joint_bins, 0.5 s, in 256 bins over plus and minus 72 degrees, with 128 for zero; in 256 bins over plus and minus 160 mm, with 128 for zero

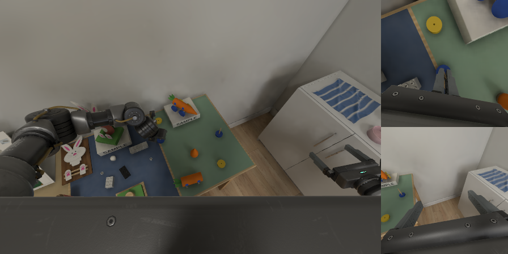R joints -32 17 64 133 -65 -11 -140, 321 -500 266, 91 4 -41, 15 -96 22, 110. L joints 56 29 -90 94 -57 -44 -51, 506 166 48, 32 -6 -95, -20 -98 -1, 5. Torso joints 849. Base. Head 0 58. Camera 119 0 770, 52 0 -85, 0 -100 0

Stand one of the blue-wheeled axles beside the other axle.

128 128 128 128 128 128 128 255 131 120 129 128 119 129 132 0 128 128 128 128 128 128
